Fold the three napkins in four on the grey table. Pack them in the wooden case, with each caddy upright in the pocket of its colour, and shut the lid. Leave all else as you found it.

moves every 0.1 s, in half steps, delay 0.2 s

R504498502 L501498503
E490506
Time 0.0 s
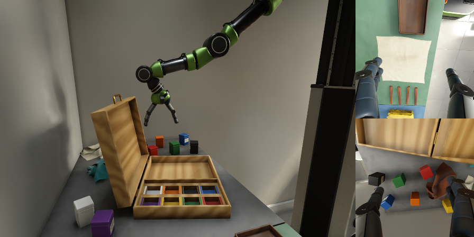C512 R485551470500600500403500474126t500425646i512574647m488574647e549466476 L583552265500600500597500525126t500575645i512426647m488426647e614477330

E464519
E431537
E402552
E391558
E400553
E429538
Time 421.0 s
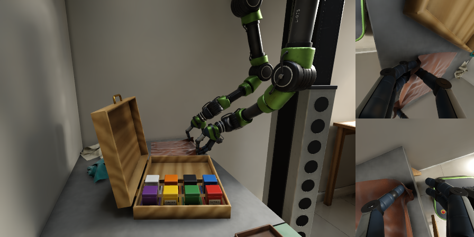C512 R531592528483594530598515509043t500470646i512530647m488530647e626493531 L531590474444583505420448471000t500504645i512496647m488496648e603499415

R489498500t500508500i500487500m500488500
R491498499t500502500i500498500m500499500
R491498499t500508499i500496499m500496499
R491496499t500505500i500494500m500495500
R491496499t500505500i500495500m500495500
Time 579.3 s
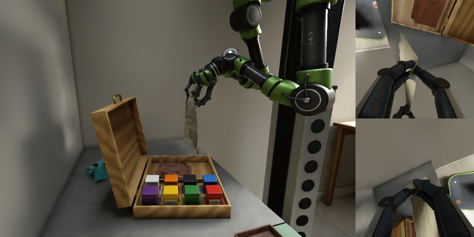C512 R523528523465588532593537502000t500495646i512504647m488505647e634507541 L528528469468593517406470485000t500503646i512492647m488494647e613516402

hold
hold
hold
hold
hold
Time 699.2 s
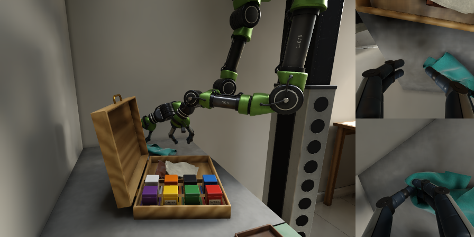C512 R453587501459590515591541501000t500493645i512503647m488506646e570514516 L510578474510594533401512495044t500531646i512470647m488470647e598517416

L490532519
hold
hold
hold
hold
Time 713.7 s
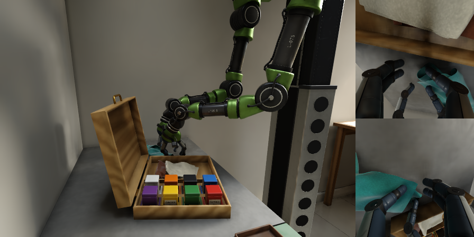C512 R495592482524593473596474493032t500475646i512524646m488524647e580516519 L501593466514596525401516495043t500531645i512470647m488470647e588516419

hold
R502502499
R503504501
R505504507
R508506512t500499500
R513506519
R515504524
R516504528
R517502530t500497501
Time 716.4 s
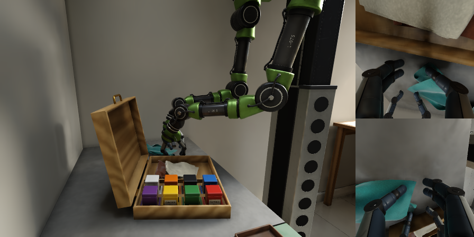C512 R502592496523594474596474493033t500475645i512524646m488524647e589517522 L501593466514596526401516495043t500531646i512470647m488470647e588516419

R521504529515502501500t500497501
R522504532518502502500
R523504534518500502500
R523504534518500502500t500498501
R523504534518500502500
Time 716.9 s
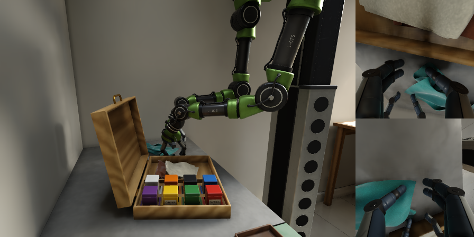C512 R505593500521596481597477491033t500474646i512524646m488524647e593518522 L501593466514596526401516495043t500531646i512470647m488470647e588516419

R523504534518500502500
R521504535518500502500t500499501
R524504536518498502500
R524504536518498504500
R523504534518496504500t500499500
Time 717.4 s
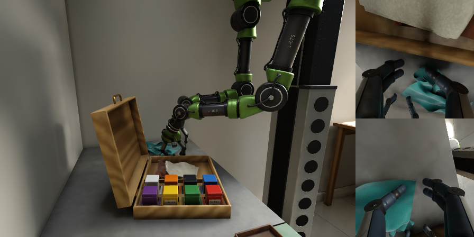C512 R508593507519598493597481489034t500474646i512524646m488524647e598518523 L501593466514596526401516495043t500531646i512470647m488470647e588516419

R523504534518496504500
R521504535518496504500t500499500
R521504535518496504500t500500499
R521504535518496504500t500501500
R520504531518496502500
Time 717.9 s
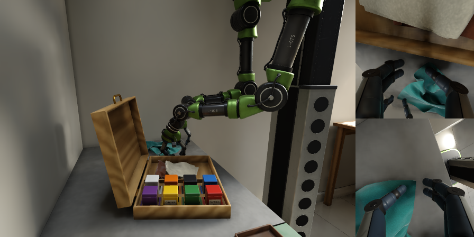C512 R512593514516599505598485489033t500474646i512524646m488524647e603517524 L501593466514596525401516495043t500531646i512470647m488470647e588516419

R518502526516496503500
R513502519t500499500
R508502512
hold
R503502503502500499500 Lt500504500
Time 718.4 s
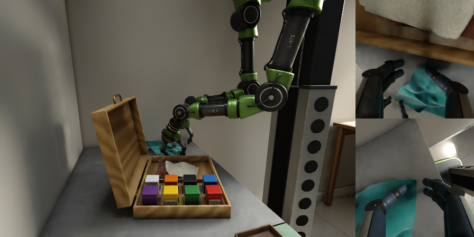C512 R515593520513598515599488490032t500475645i512524646m488524647e607517525 L501593466514596525401516495043t500531646i512470647m488470647e588516419

Rt500499501
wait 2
R502498499 L502500499t500503501
R502494499 L502496499
R499490498 L498490505
R497486497t500499500 L493486511
R494488494t500500499 L487486517499500498500
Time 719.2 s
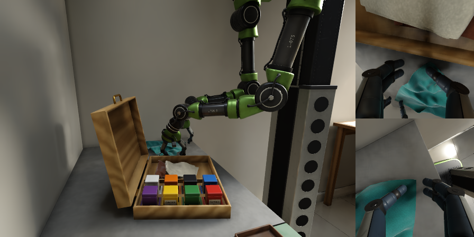C512 R515593520513598516599488490033t500474646i512524646m488524647e608517525 L501593466515596525401516495045t500532645i512470647m488470647e588516419

R491492493 L487490522t500498500
R490500491 L487500522
R491506493 L488508519t500497500
R494510496 L492512513
R499512496 L496514508
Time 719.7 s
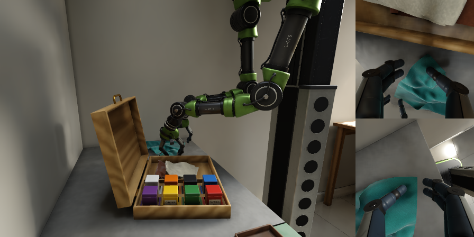C512 R513592519513598516599488490033t500474645i512524646m488524647e607517525 L499591470516596525402517495045t500532646i512470647m488470647e585515421

hold
hold
Lt500501500
Lt500502500
hold
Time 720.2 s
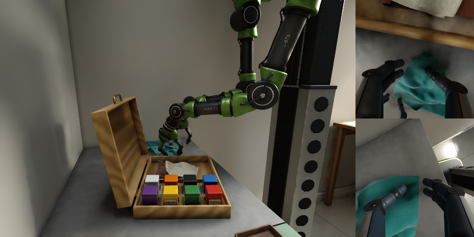C512 R513593519513598516599488490033t500474645i512524646m488524647e605517525 L498593471515596525402517495042t500529646i512470647m488470647e582515422

Rt500500501
L504504499
Rt500500501
R503504501 Lt500503501
L510506499500498500500
R507504502 L518506496498498501500
R510504503 L530506494
R515502505502498499500 L541506490496498499500
R517504507 L549506489495496498500t500501500
R519504506 L554506489495496498500
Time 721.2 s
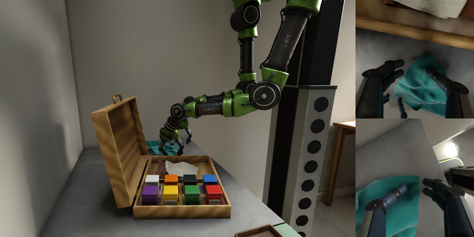C512 R513593519513598516599489490032t500475646i512524646m488524647e606517525 L499593471514596525401515494045t500532646i512470647m488470647e584515422

R519504506502498499500 L554506489495496498500t500499500
R521504505 L552506492496496499500
R521504505 L552506492495496498500t500498500
R520504503501498497500 L553506494495496498500t500498500
R520504503 L553506494t500498500
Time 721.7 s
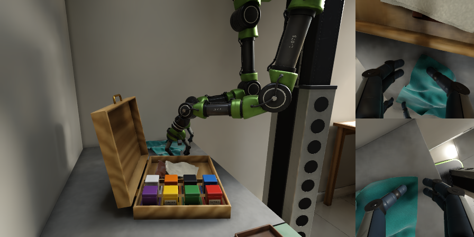C512 R515593520512598517599489491033t500475646i512524646m488524647e608517525 L507593469512597522401515491046t500533646i512470647m488470647e592517419

R520504503502498499500 L554504496497496497500t500498501
R521504505 L554504496497496497500t500498501
R521504505t500500499 L554506496
R521504505 L554506496496498495500t500498500
R521504505501498497500 L552506496496498495500
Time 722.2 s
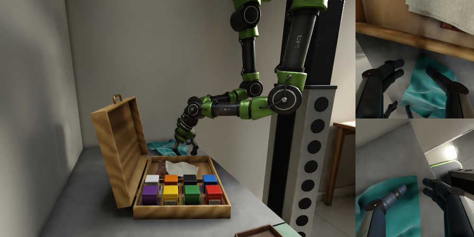C512 R518593520512598518599490492033t500475646i512524646m488524647e611516526 L516593468512597520402514488044t500531646i512470647m488470647e599517415

R520504503 L552506498496498495500
R520502503 L552506498497498497500
R522504503t500500501 L553504500497498497500t500499500
R523504505502500499500 L554506502497498497500
R523504505 L553504505496498495500
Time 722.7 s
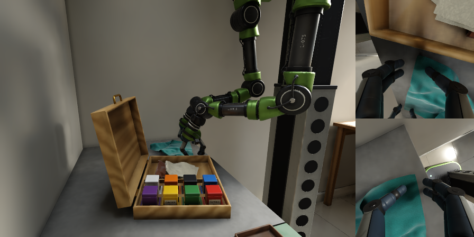C512 R522594521512598518599489493033t500474645i512524646m488524647e614515527 L525593468512598518402515487043t500530646i512470647m488470647e605518412

R524504506502498499500t500501501 L551506507
R524504506 L550506508496498495500
R525506506501498497500 L550506508497496497500t500500499
R525506506t500501500 L550504510
R526504508503500497500 L552504509499496496500t500501500
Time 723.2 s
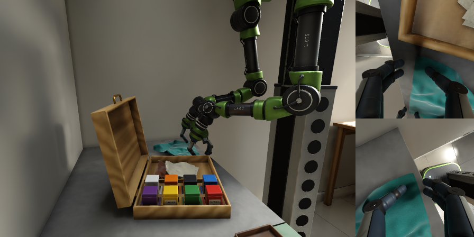C512 R525593522511598519599490494033t500474646i512524646m488524647e618515528 L534593469513598516402515485042t500530645i512470647m488470647e609517408

R528504507 L550504510499498496500
R528504507t500501500 L550504510497498497500
R525504506501498497500 L550506510497498497500
R525504506 L550506510
R524504506 L543506508499498496500t500500501
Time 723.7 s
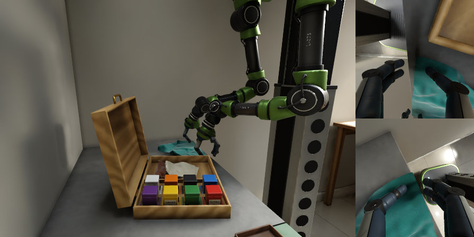C512 R529593523511597520599490494033t500475646i512524646m488524647e621513529 L543593470513598515403516483043t500531645i512470647m488470647e611517405

R519504506 L536504506499498496500
R514504504 L525506504
hold
hold
hold
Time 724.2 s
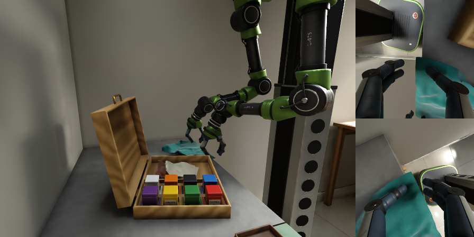C512 R533593524511597521599490495032t500475646i512524646m488524647e625512529 L550593472513598513403516481044t500531645i512470647m488470647e612517402

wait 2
Lt500498501
R504506501501500502500t500499500i500501500m500501499 L506506500499500498500t500499501
R509506501501498504500t500498500 L508508499499500503500
R513508502503498508500t500494500i500504500m500504500 L511510500498500505500t500501500i500498500m500498500
R518508502502496512500 L513512500497498510500
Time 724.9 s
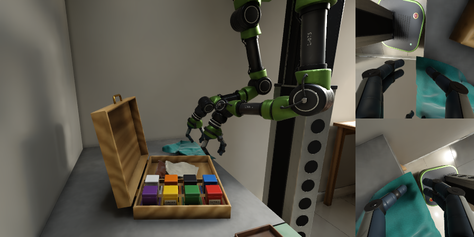C512 R533593524511597521599490495033t500475645i512525646m488525647e625512529 L551593472513598513403515481044t500531646i512470647m488470647e612517402

R518510502502494516500t500491500i500506500m500506500 L513512502496498514500t500502500i500497500m500497500
R518510502502494518500t500492501 L513514502497498516500
R516510503503494520500t500491501i500505500m500505500 L513514502495498517500t500502500m500498500
R514510504501494521500t500492501 L511514500495498517500
R511510502501494521500t500493500m500503500 L511514500496498518500t500501500i500498500
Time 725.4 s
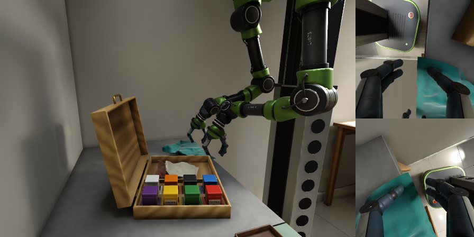C512 R536594524500597523600500498046t500467645i512531646m488531646e630510532 L552594473503599511402505480050t500534646i512468647m488468647e612516400

R510510503501494521500t500495500 L511514500496498518500m500499500
R507510502501494521500i500502500 L511514500496498518500m500499500
R507510502499494522500t500499500 L509514501496498518500
R505508502499494522500t500501500i500501500 L509514501496498518500m500499500
R505508502499494522500t500502500 L508512499496498518500t500498500
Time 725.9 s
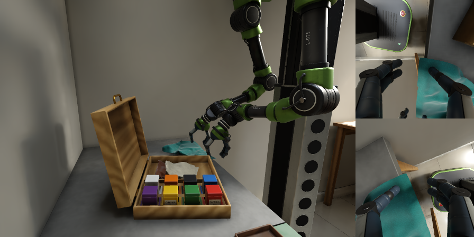C512 R537596525485596523599515502057t500460645i512534646m488534646e636507536 L553595473489599508403491479054t500537645i512466647m488467647e611516398

R505508502501494521500t500503500 L506512500496498518500t500497500
R505508502501494521500t500504500 L506512500495498521500t500496500
R504508501499494522500 L506512500495498521500t500496500
R504508501499496522500t500503500 L506512500495496521500t500495500
R504508501499496522500t500503500 L504512501497496520500
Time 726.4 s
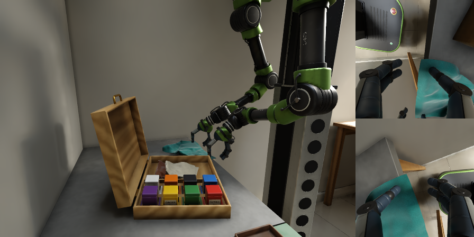C512 R538597525471593523596529506055t500462645i512534646m488534646e639505540 L554597473475597505405477478055t500538646i512466647m488466647e608516397

R504508501499496522500 L504510501496498518500t500495500
R503508501499494522500 L504510501496498518500
R503508501499494522500t500502500 L504510501494498519500
R503508501500494519500 L502510499496498518500t500495500
R503506501500496517500 L502510499497498516500t500496499
